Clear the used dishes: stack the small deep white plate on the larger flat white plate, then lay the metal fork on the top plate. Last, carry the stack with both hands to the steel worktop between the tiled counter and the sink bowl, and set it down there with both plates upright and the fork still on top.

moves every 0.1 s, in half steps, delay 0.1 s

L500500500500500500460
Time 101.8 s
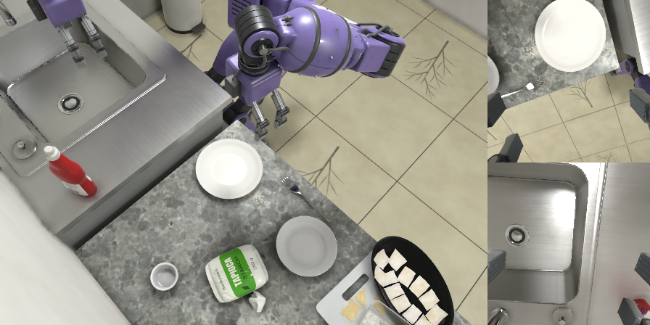C564 R400685421500600500558500419128e384638503 L507686374500600500442500581128e577663399

L508506493498494501460
L519516486495484507460
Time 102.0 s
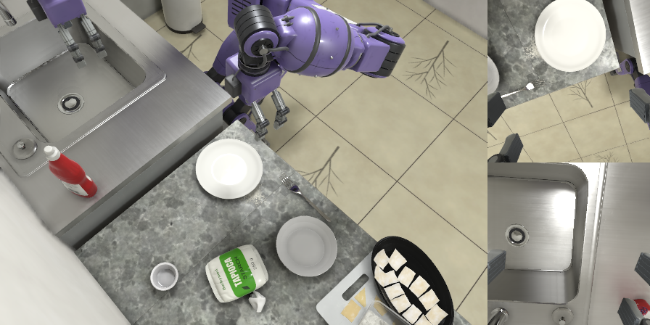C564 R400685421500600500558500419128e384638503 L507687373500600500440500580127e578663399

L539528475492472512500
L557540464489458518460
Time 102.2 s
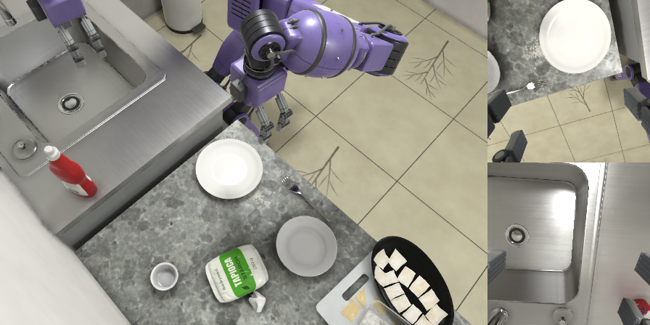C564 R400685421500600500558500419128e384638503 L511690370496600496432500574102e583665403

L567550458490450522460
L571552454490446525460
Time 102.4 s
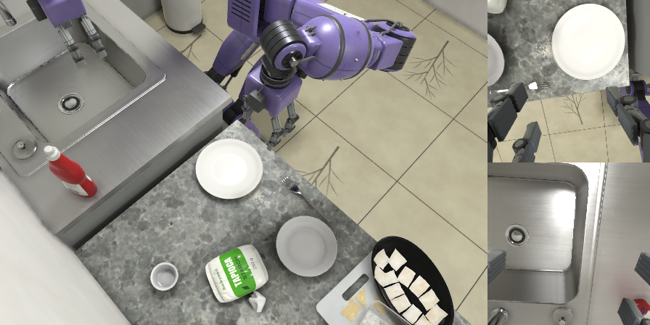C564 R400684421500600500558500419128e384638503 L519695366489599491420496560088e591670411

L572554451491446526460
L572554451492446528460e552550576
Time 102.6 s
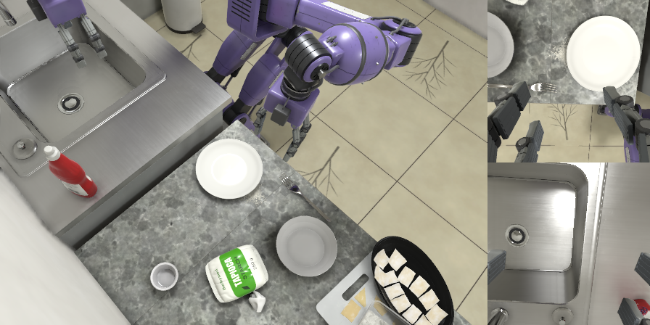C564 R400685421500600500558500419128e384638503 L526701360481597485410489542066e598675419

L572554451495446531460e543554571
L573552450496446532474e534560563
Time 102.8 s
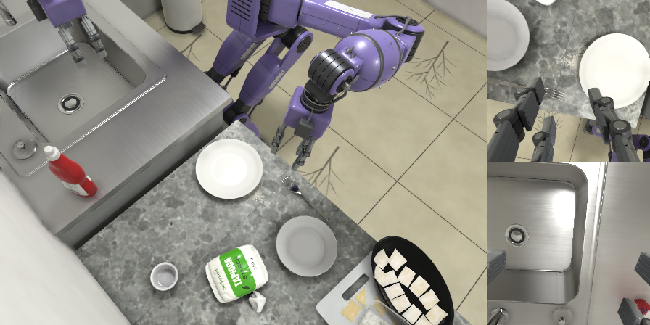C564 R400685421500600500558500419128e384638503 L534707355474594478405479523048e602681427

L573554450499448535500e527562562
Re500504497 L573554450500450537500e517566554
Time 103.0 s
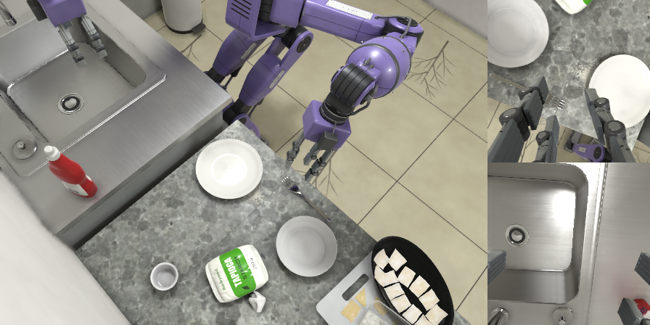C564 R400684421500600500558500419128e384638503 L542713350466590472406466504024e605688433

Re499504498 L574554452503450537500e510572542
L572554451504452539500
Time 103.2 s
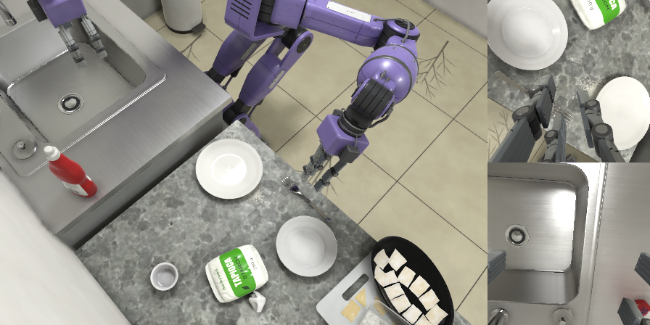C564 R400684421500600500558500419128e384638503 L550719344460585466413453486022e606696438

L570558453506456537500
L564560455507460536500
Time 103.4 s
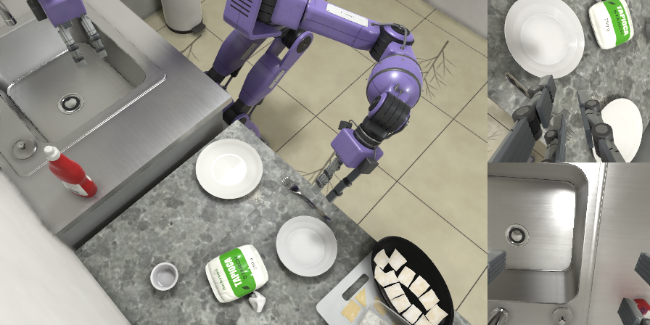C564 R400684421500600500558500419128e384638503 L558726339453579461424441471022e606703441

L555562463508468530500
L545564469504476523500
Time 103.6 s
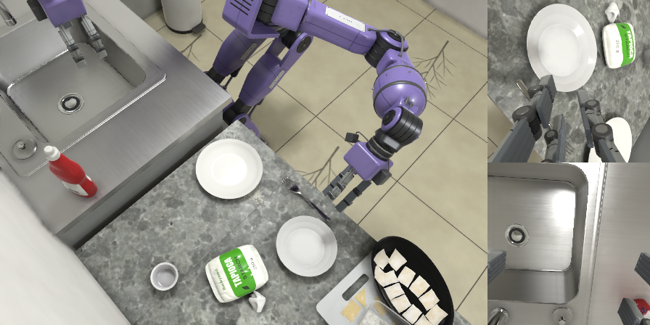C564 R400685421500600500558500419128e384638503 L565733335449575457436434460022e605710442

L533554477503484516500
L521538485502490509500
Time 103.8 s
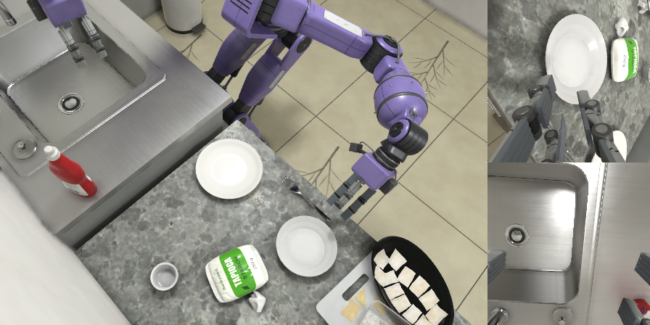C564 R400685421500600500558500419128e384638503 L568739332447571455444430456022e603715442

L510522494501494504500
L504508499
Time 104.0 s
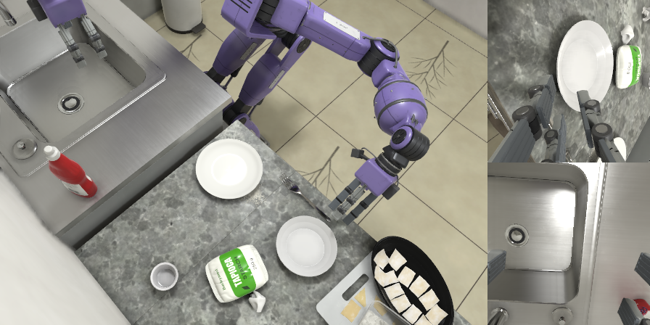C564 R400685421500600500558500419128e384638503 L570742331446571454446429454022e603717442

hold
hold
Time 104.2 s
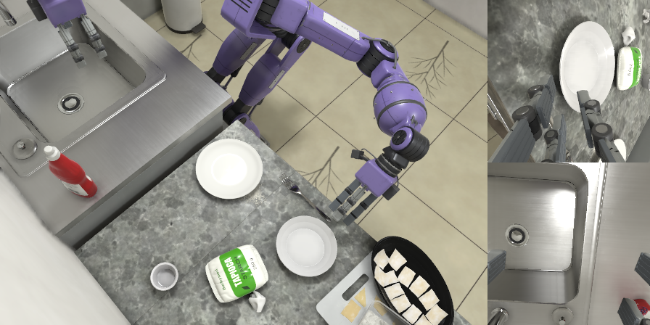C564 R400684421500600500558500419128e384638503 L570742331446571454447429454022e603717442

L499502498
L490514495
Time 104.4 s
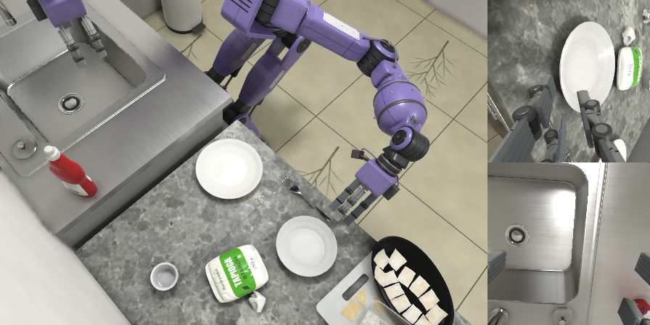C564 R400685421500600500558500419128e384638503 L570742331446571454446429454022e603717442

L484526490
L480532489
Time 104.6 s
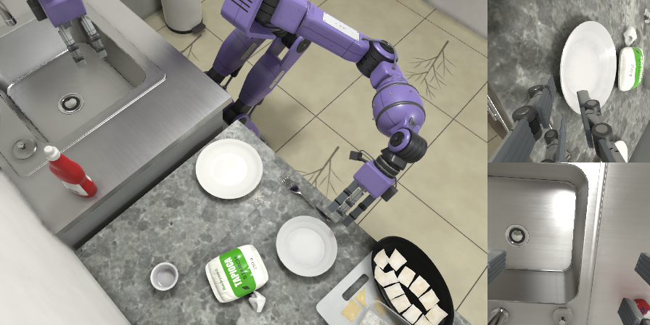C564 R400684421500600500558500419128e384638503 L568745330446571454446429454022e602718442

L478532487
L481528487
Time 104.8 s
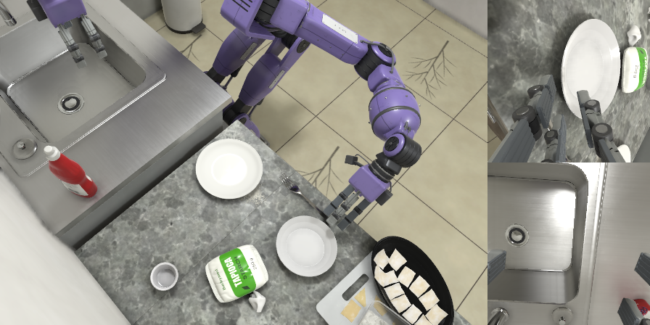C564 R400685421500600500558500419128e384638503 L566749329446571454446429454022e601720440

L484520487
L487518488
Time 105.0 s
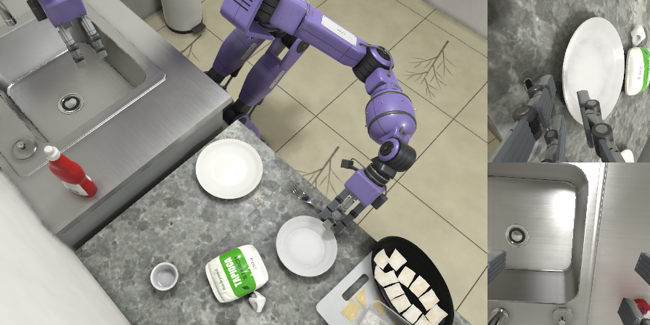C564 R400685421500600500558500419128e384638503 L564751327446571454446429454022e600721439

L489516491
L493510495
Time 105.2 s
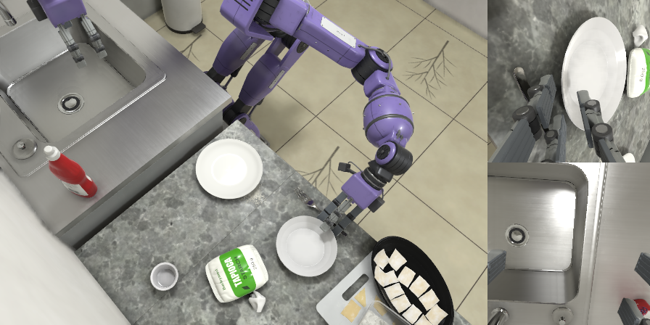C564 R400685421500600500558500419128e384638503 L563753326446571454446429454022e599722438

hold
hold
